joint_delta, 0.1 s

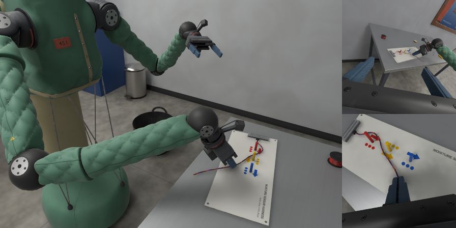R joints 54 22 -51 86 -123 75 -9, 926 1 825, 32 43 -84, 82 -57 2, 2. L joints -3 45 19 140 -120 58 12, 617 368 1033, 85 -45 -29, -42 -90 14, 110. Torso joints 611. Camera 1155 -625 1382, -52 69 -51, 80 60 0

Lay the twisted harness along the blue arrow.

R533489474484462538527498
